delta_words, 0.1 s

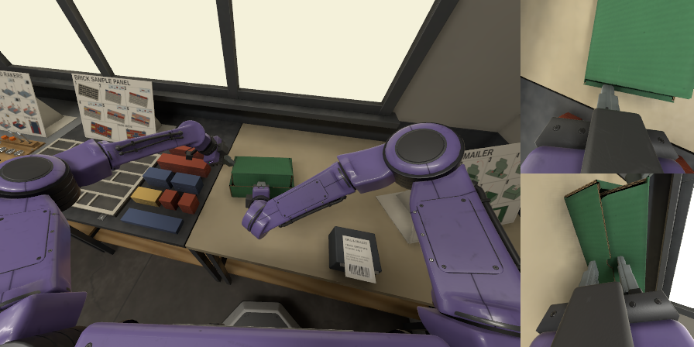R 4 546 384, 2 57 82, 2 -82 57, 38. L -119 539 513, 45 86 23, -3 27 -96, 0. Base. Head 2 50. Camera 1425, 0 76 65, 100 0 0

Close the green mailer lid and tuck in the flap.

R right 1 down 3 away 3 tipaway 0 L down 9 tipnear 1 tipleft 1 B500500500 E500500
